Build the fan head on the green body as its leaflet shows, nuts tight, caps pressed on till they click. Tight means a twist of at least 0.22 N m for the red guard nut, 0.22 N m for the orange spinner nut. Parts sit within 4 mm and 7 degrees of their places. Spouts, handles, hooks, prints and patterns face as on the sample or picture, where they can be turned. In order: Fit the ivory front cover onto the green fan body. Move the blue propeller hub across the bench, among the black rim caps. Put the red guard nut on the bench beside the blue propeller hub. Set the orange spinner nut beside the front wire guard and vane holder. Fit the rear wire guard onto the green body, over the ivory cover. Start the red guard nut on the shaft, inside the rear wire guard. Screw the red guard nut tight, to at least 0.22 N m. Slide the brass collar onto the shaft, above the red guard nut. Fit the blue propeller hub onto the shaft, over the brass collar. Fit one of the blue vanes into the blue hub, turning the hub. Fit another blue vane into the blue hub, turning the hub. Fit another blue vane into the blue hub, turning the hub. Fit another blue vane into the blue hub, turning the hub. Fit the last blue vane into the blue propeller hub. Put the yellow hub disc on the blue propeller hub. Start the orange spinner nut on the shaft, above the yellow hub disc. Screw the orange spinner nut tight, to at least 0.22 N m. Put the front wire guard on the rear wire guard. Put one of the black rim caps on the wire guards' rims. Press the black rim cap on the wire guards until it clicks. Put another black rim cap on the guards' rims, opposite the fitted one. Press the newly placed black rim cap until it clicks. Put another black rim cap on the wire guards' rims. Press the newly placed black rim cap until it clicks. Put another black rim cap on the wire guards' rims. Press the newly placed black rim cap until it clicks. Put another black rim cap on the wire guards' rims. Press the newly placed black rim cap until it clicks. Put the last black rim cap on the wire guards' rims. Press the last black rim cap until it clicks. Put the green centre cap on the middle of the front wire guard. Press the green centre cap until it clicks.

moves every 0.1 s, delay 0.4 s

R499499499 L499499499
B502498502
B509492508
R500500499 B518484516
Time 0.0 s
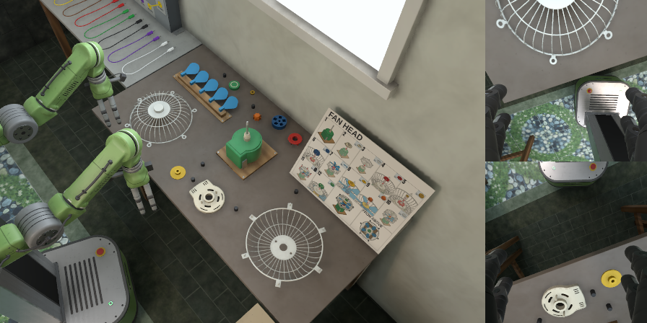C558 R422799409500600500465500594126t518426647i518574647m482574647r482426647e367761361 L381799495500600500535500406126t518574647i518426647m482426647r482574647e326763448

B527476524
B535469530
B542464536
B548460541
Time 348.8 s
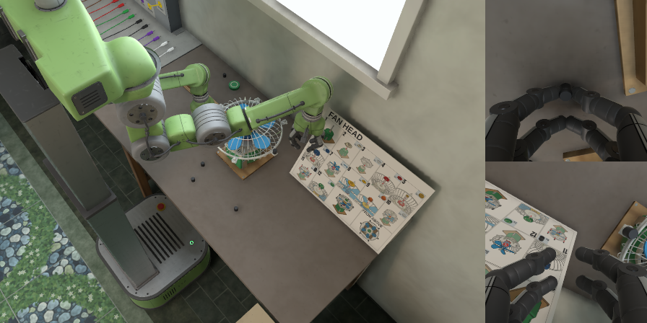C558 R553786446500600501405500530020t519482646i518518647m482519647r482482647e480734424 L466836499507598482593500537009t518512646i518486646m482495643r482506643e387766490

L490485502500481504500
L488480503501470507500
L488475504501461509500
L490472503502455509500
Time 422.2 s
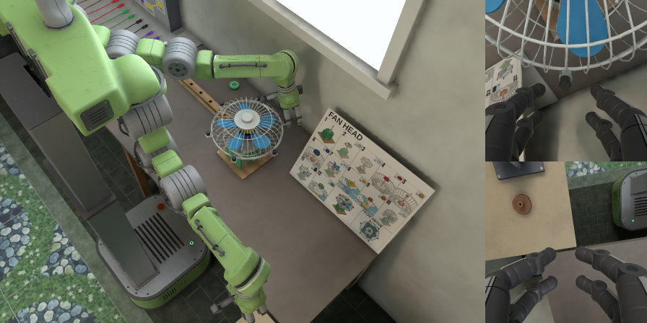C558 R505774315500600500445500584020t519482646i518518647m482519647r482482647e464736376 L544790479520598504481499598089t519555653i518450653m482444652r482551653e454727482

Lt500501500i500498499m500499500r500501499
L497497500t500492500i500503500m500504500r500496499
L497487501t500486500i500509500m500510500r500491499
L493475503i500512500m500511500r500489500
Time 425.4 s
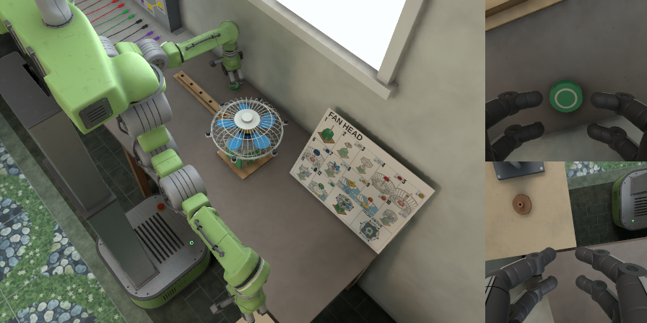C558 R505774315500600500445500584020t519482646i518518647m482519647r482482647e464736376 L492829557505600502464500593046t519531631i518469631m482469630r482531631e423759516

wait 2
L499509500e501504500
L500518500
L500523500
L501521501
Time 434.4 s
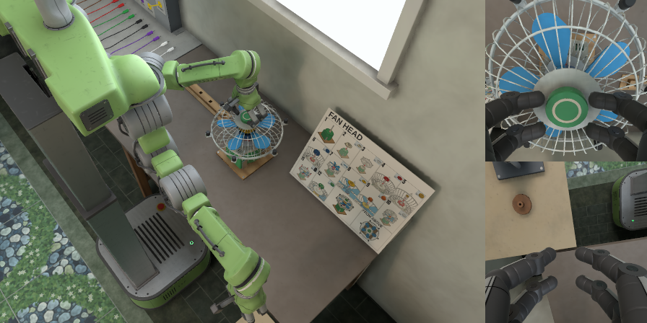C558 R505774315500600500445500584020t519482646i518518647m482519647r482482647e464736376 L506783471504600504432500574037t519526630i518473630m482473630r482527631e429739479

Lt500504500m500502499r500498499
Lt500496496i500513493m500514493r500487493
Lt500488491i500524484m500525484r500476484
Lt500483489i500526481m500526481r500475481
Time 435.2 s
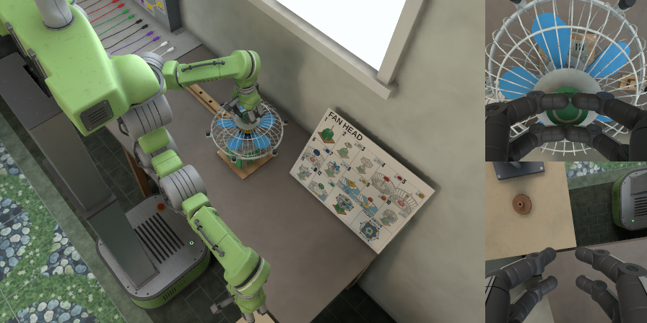C558 R505774315500600500445500584020t519482646i518518647m482519647r482482647e464736376 L506783471504600504432500574000t519510626i518498625m482494627r482505627e429739479

L498502501t500500501m500499500
L498505501
L498508501
L497510501i500500501
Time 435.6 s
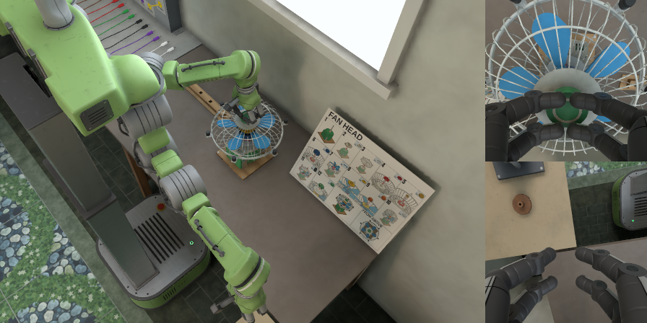C558 R505774315500600500445500584020t519482646i518518647m482519647r482482647e464736376 L506783471504600504432500574005t518511630i518490630m482489631r482510630e429739479

L497512501
L497514501500500501500t500501502i500500502
L497515502r500501501
L497515502t500501503m500500501r500502501
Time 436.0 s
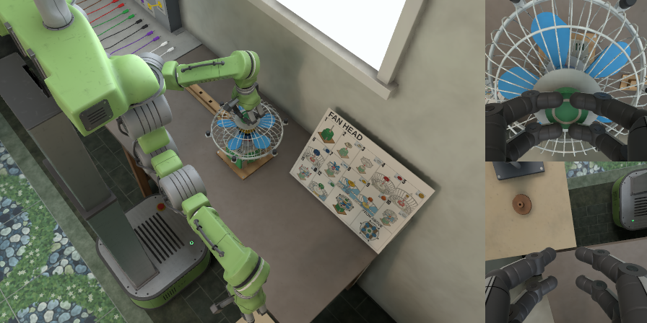C558 R504774315500600500445500584020t519482646i518518647m482519647r482482647e464736376 L506783471505600504432500574006t518510629i518489629m482489630r482510630e429740479

Li500499503
Lt500502504i500499504
hold
Lt500503505r500502502
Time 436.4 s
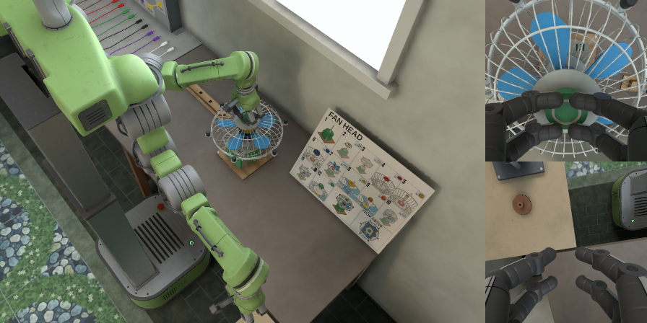C558 R504774314500600500445500584020t519482646i518518647m482519647r482482647e464736376 L506784471505600504432501574005t518510629i518489629m482489630r482510630e429740480

Li500498505m500499502
L497513502r500502502
L498510501t501503505
L499506501r500502502
L499502501t500504505
L499499501i500497504r500502501
L499497501m500500499r500500499
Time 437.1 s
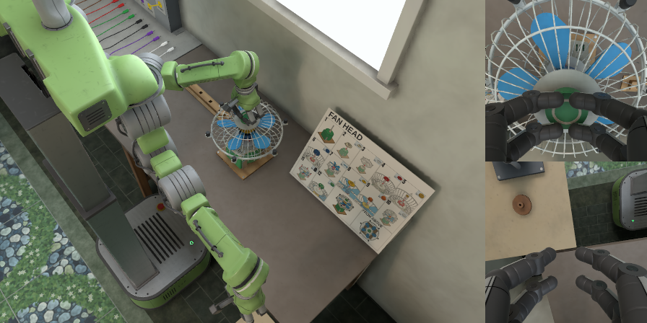C558 R504774314500600500445500584020t519482646i518518647m482519647r482482647e464736376 L506784471505600504432501574004t518510630i518490630m482490631r482511631e429740480

L498496501i500496503r500499499
Li500497501
Lt500501500i500500498
Lt500500499i500502497
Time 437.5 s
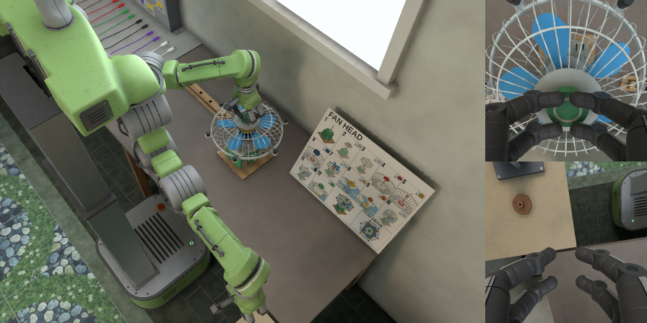C558 R505774315500600500445500584020t519482646i518518647m482519647r482482647e464736376 L506782471504600504432500574006t519511633i518489633m482489632r482512632e429739479

Lt500499498i500502497
Rt500495500i500505500m500504500r500496500 Lt500502497i500497498m500496500r500503499
Lt500507497i500491499m500491500r500508499
Rr500496500 Lt500513500i500486500m500486500r500514500
Lt500515500i500483500m500483500r500517500
Rm500501500 Lt500515504i500482506m500482506r500518506
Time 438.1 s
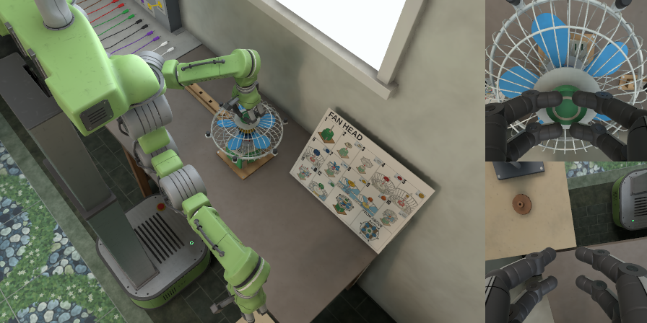C558 R505774315500600500445500584021t519482646i518518647m482519647r482481647e464736376 L506782471504600504432500574008t518513633i518489631m482489631r482512631e429738479

Lt500512506i500486508m500486508r500514508
hold
hold
Lt500500501
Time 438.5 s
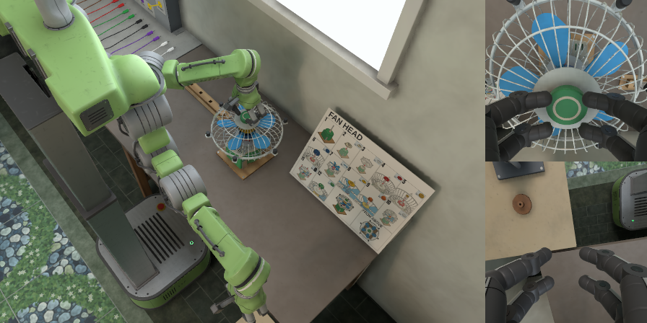C558 R505774315500600500445500584030t519477646i518523647m482522647r482477647e464736376 L506782471504600504432500574039t518528632i518473631m482473631r482527631e429738479

hold
hold
Lt500501501
L499497500
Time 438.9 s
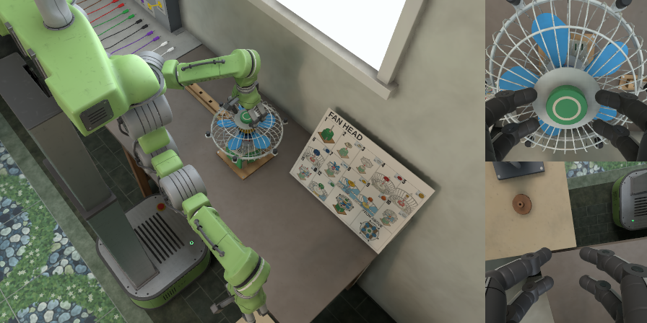C558 R505774315500600500445500584030t519477646i518523647m482523647r482477647e464736376 L506782471504600504432500574060t519537638i518462638m482462639r482538638e429738479

R498499501 L498493500
R497498502 L498485500
L498475500
L499466500
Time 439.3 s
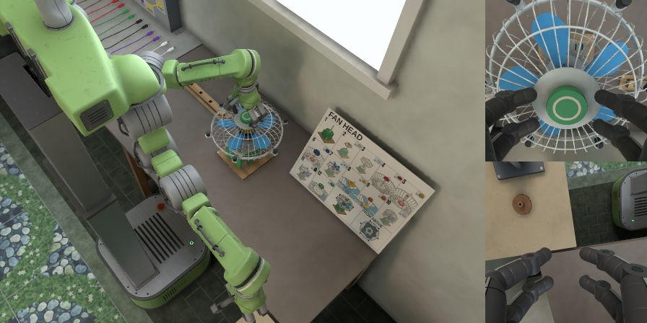C558 R505774315500600500445500584030t519477646i518523647m482523647r482477647e464736376 L506782471504600504432500574060t519537639i518462639m482462639r482538639e429738479

L499462500
L498464500
L498469500
L498478500
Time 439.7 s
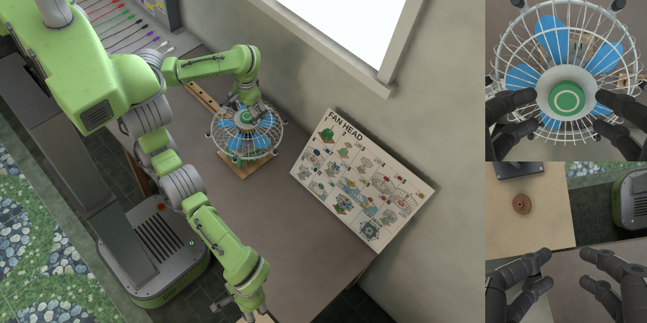C558 R504773315500600499445501584030t519477646i518523647m482523647r482477647e464735377 L506775471504600504432500574060t519538639i518462639m482462639r482538639e430732479

L498488501
hold
L499499500
hold
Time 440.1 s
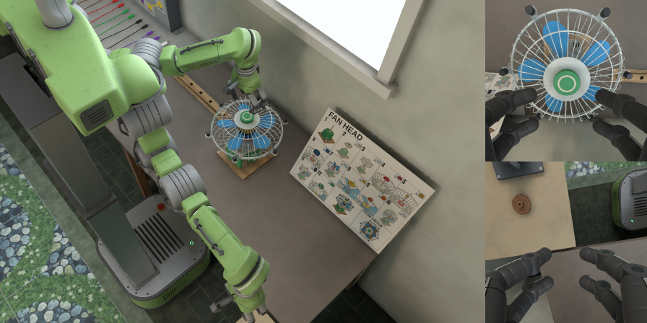C558 R504773315500600500445500584030t519477646i518523647m482523647r482477647e464735377 L506761471504600504432500574060t519538639i518462639m482462639r482538639e431723479

hold
hold
hold
L497500500
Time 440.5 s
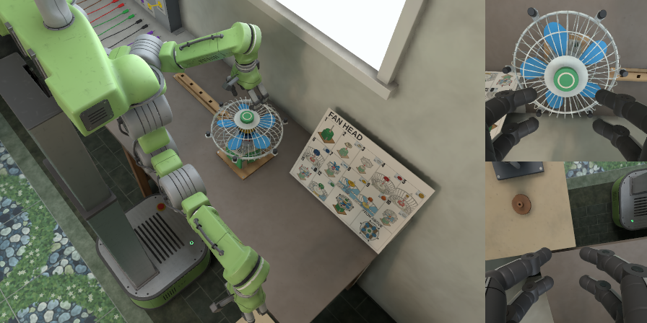C558 R504773315500600500445500584030t519477646i518523647m482523647r482477647e464735377 L506759471504600504432500574060t519538639i518462639m482462639r482538639e431722479

R498499500
hold
hold
R499500500
hold
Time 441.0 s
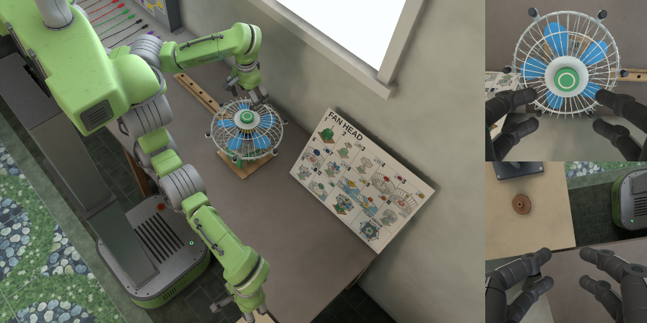C558 R504773315500600500445500584030t519477646i518523647m482523647r482477647e464735377 L506760471504600504432500574060t519538639i518462639m482462639r482538639e431722479

hold
R498499500
hold
hold
hold
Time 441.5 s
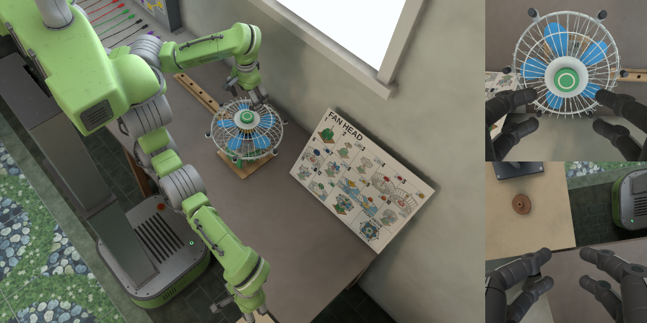C558 R504774315500600500445500584030t519477646i518523647m482523647r482477647e464736376 L506760471504600504432500574060t519538639i518462639m482462639r482538639e431722479

hold
hold
hold
hold
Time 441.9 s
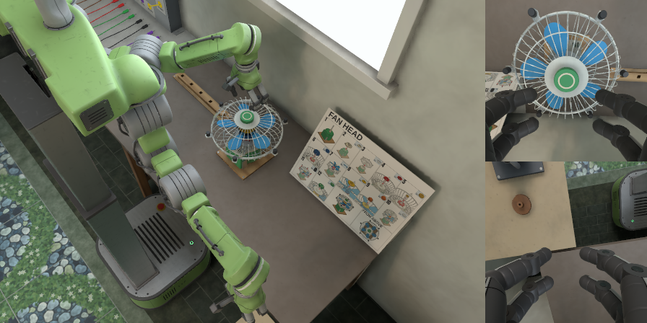C558 R504774315500600500445500584030t519477646i518523647m482523647r482477647e464736376 L506760471504600504432500574060t519538639i518462639m482462639r482538639e431722479

hold
hold
hold
hold
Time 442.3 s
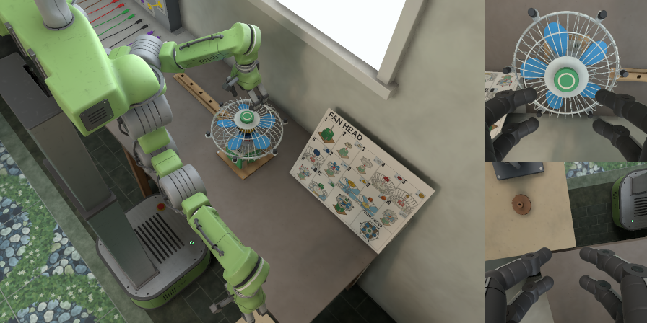C558 R504774315500600500445500584030t519477646i518523647m482523647r482477647e464736376 L506760471504600504432500574060t519538639i518462639m482462639r482538639e431722479

done
